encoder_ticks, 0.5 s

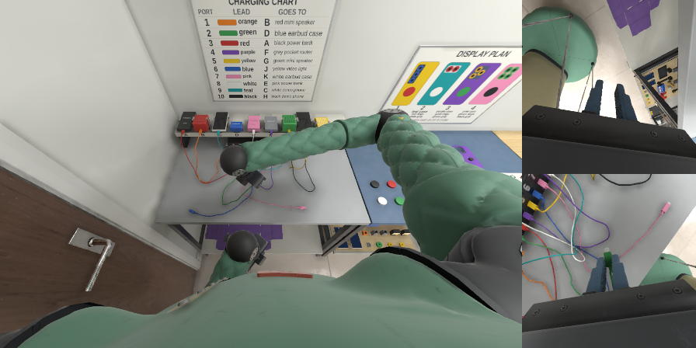R joints 67 31 -94 129 53 -112 152, 522 -64 953, 23 -34 -91, -82 -57 0, 12. L joints -22 10 -41 138 1 -104 80, 277 -30 811, 4 -23 -97, 63 -75 20, 21. Torso joints 801. Base. Head -9 54. Camera 130 -13 1550, 57 -9 -82, -16 -99 0
2811,2404,974,3521,2655,777,3777,12,1800,2161,1584,3613,2063,866,2963,21,801,0,0,2048,1941,2666

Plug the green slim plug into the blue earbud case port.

2913,2361,950,3427,2629,953,3372,0,1800,2160,1584,3613,2062,866,2963,21,801,0,0,2048,1942,2666
